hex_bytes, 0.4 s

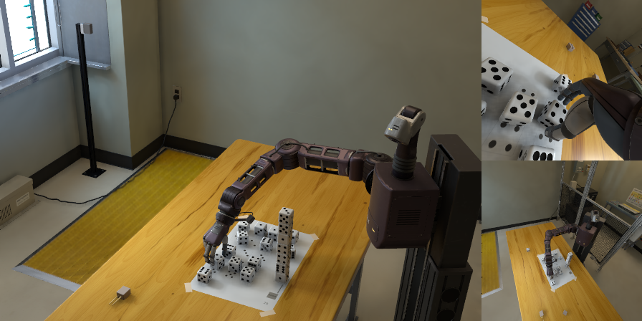R -49 1222 1625, 0 100 0, -62 0 -79, 50, tips 13 7 105, 20 70 106, 5 70 105, -9 34 56, -18 33 50. Base. Camera 1261, 1 47 88, 100 -2 0

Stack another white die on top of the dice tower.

7FC80286480480B8058478028378007FF7AC8007FF7A6801800800800800800800800800800
